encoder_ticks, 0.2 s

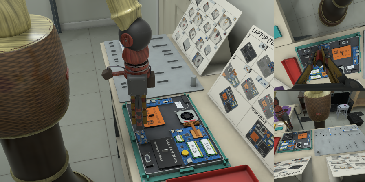R joints 37 23 43 91 -1 23 -31, 437 -309 956, 0 0 -100, 10 100 0, 16. Torso joints 409. Camera 383 -1005 1539, 6 82 -56, 99 -10 -5
2472,2305,2542,3085,2041,2305,1694,16,409

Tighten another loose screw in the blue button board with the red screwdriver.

2470,2302,2539,3086,2041,2311,1667,0,409
